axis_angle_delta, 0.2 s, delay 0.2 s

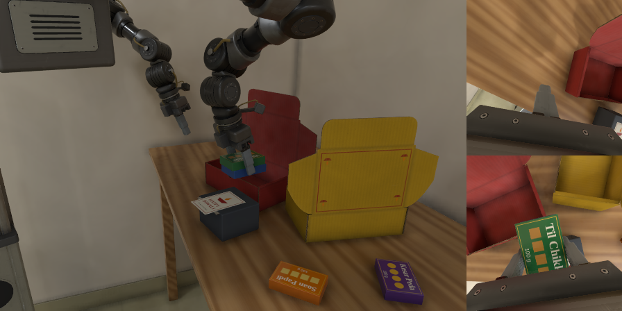R 454 -148 145, 30 -5 -95, -15 -99 0, 65. L 515 216 148, 30 -20 -93, -1 -98 20, 0. Base. Camera -111 -777 475, 61 72 -34, 76 -65 0

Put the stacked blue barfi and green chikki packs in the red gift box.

right position: 8.8 8.7 -1.4; rotation: 0.03 -0.06 1.00 5.9; gripper: 5.9
left position: 0.0 -0.1 0.0; gripper: 0.3
base: 0.0 0.0 0.0
